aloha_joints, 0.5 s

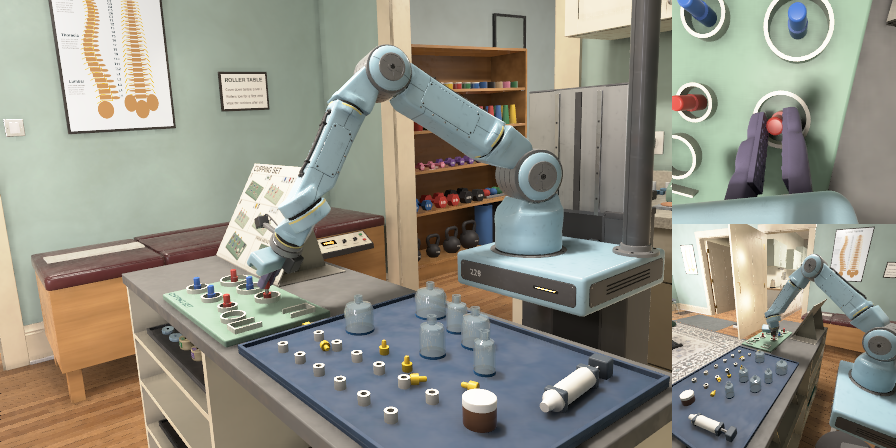R joints 24 50 16 99 -94 46 -68, 617 -230 57, 20 -54 -82, -94 -35 0, 13. Torso joints 520. Base. Camera 1108 762 373, -55 -81 -18, -82 57 -6
[0.424, 0.872, 0.272, 1.736, -1.632, 0.804, -1.191, 0.18, 0.520, 0.000, 0.000, 0.000]

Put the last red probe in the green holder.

[0.418, 0.889, 0.263, 1.735, -1.649, 0.794, -1.165, 0.17, 0.520, 0.000, 0.000, 0.000]
